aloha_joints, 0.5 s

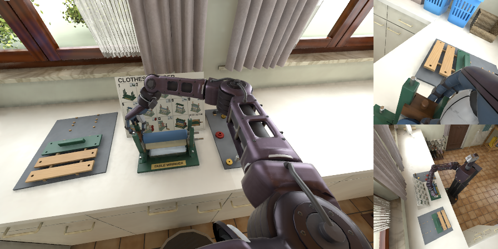R joints 88 33 -92 78 120 -61 -26, 523 -32 155, -30 10 -95, 38 93 -2, 20, tips 13 23 104, 19 56 105, 6 57 105, -9 36 47, -18 35 42. Torso joints 773. Base. Head -28 46. Camera 123 -40 561, 61 -32 -72, -47 -88 0
[1.530, 0.579, -1.599, 1.363, 2.100, -1.064, -0.447, 0.25, 0.013, 0.023, 0.104, 0.019, 0.056, 0.105, 0.006, 0.057, 0.105, -0.009, 0.036, 0.047, -0.018, 0.035, 0.042, 0.773, 0.000, 0.000, 0.000, -0.487, 0.803]

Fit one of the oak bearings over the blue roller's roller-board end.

[1.529, 0.580, -1.598, 1.360, 2.100, -1.065, -0.450, 0.35, 0.013, 0.019, 0.104, 0.019, 0.061, 0.106, 0.006, 0.061, 0.106, -0.009, 0.036, 0.047, -0.018, 0.035, 0.042, 0.773, 0.000, 0.000, 0.000, -0.487, 0.803]
